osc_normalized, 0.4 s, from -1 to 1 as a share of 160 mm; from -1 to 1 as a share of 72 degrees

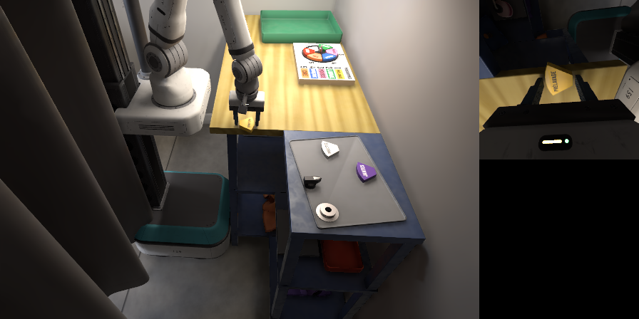R 337 -111 881, 1 16 -99, -100 1 0, 60. Base. Camera 365 -912 1517, -5 70 -72, 100 6 0

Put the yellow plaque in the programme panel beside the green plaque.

[0.000, 0.000, -0.007, 0.000, 0.000, 0.000, 0.16, 0.000, 0.000, 0.000]
